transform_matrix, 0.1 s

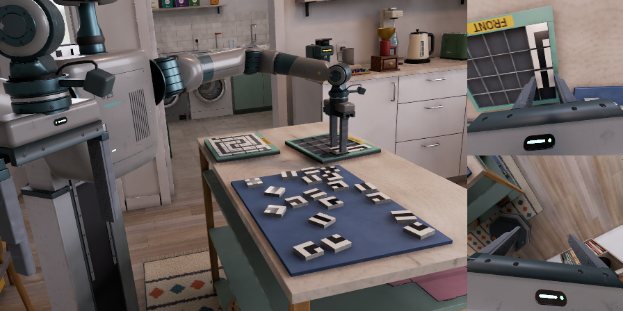R 397 -450 259, 0 0 -100, 0 -100 0, 128. L 470 671 43, 0 0 -100, 73 -68 0, 47. Base. Camera 817 -776 509, -45 84 -31, 89 45 -7
right matrix: 1.000 0.001 0.002 0.397 0.001 -1.000 -0.002 -0.450 0.002 0.002 -1.000 0.259; gripper: 0.128
left matrix: 0.684 0.730 -0.001 0.470 0.730 -0.684 0.000 0.671 -0.001 -0.001 -1.000 0.043; gripper: 0.047
base: 0.000 0.000 0.000

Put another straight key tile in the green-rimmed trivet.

right matrix: 1.000 0.001 0.002 0.397 0.001 -1.000 -0.001 -0.450 0.002 0.001 -1.000 0.259
left matrix: 0.684 0.730 -0.002 0.471 0.730 -0.684 0.002 0.670 0.000 -0.003 -1.000 0.035; gripper: 0.037
